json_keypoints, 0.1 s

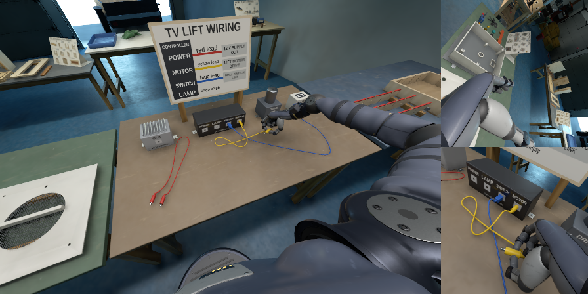R 522 -429 63, -10 35 -93, 96 26 -1, 2, tips 17 34 106, 19 57 108, 6 44 68, -10 41 60, -21 40 54. L 451 469 479, 99 10 -11, 13 -91 40, 96, tips 15 12 123, 21 -106 124, 4 -106 125, -13 -107 122, -28 -104 102. Base. Head -22 49. Camera 122 -29 563, 61 -24 -76, -37 -93 0
{"right": {"points": [534.8, -470.6, 174.9, 511.6, -431.6, 63.3, 532.9, -425.8, 63.1], "thumb": [17.3, 33.8, 106.3], "index": [18.9, 57.4, 108.2], "middle": [6.1, 44.3, 67.6], "ring": [-9.7, 41.5, 60.0], "little": [-21.5, 40.0, 54.3]}, "left": {"points": [332.7, 458.0, 492.0, 459.0, 416.7, 502.5, 444.0, 522.1, 456.3], "thumb": [15.0, 12.0, 123.1], "index": [21.1, -105.6, 124.2], "middle": [4.0, -106.2, 125.3], "ring": [-12.6, -106.9, 121.5], "little": [-28.1, -104.4, 102.2]}, "base": [0.0, 0.0, 0.000], "head": [-0.380, 0.861]}

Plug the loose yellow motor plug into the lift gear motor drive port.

{"right": {"points": [530.3, -481.7, 177.0, 514.6, -440.1, 65.0, 534.5, -437.5, 65.0], "thumb": [18.1, 36.0, 105.4], "index": [19.4, 53.8, 106.2], "middle": [6.1, 44.3, 67.7], "ring": [-9.7, 41.6, 60.0], "little": [-20.7, 39.7, 53.7]}, "left": {"points": [332.9, 458.3, 491.8, 459.2, 417.0, 502.3, 444.1, 522.3, 456.1]}}
